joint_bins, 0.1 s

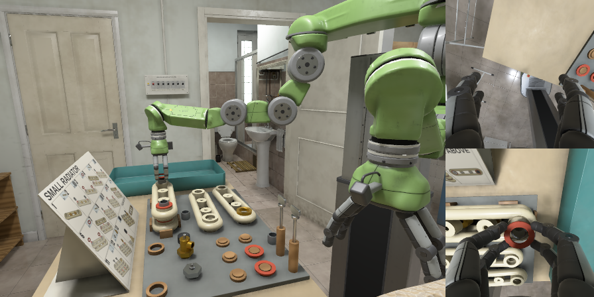R joints 44 26 51 20 140 119 -154, 478 -584 133, 0 0 -100, -35 -94 0, 37, tips 19 -27 146, 18 26 146, -18 26 146, -18 -27 146. L joints 8 -27 94 50 69 -158 151, 460 251 211, 0 0 -100, 0 -100 0, 126, tips 18 74 147, 18 -74 147, -18 -74 147, -18 74 147. Torso joints 836. Base. Camera 849 405 458, -55 -81 -21, -82 57 -2

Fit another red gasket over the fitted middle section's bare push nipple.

128 128 128 128 128 128 128 45 128 130 127 128 126 127 128 126 127 128 130 127 128 128 128 128 128 128 128 255 128 128 128 128 128 128 128 128 128 128 128 128 128 128 128 128
